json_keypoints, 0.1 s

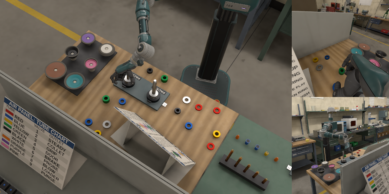R 647 -480 1016, 50 7 -87, 17 -99 1, 31, tips 16 15 108, 16 79 109, 6 44 74, -10 40 66, -22 39 60. Base. Camera 1586 -187 2506, -51 -9 -85, -23 97 4
{"arm": {"points": [587.7, -489.4, 1119.4, 642.8, -455.4, 1015.3, 651.4, -505.6, 1015.9], "thumb": [16.0, 15.3, 107.7], "index": [15.6, 78.7, 108.9], "middle": [6.3, 43.6, 74.4], "ring": [-9.8, 39.9, 66.0], "little": [-21.6, 39.2, 59.5]}, "base": [0.0, 0.0, 0.000]}

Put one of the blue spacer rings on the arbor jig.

{"arm": {"points": [587.6, -485.2, 1107.5, 644.4, -453.9, 1003.3, 650.4, -504.6, 1003.9], "thumb": [15.9, 15.0, 107.7], "index": [15.3, 78.4, 109.5], "middle": [6.3, 43.7, 74.5], "ring": [-9.9, 39.8, 66.5], "little": [-21.2, 38.6, 59.7]}, "base": [-0.1, 0.0, 0.000]}
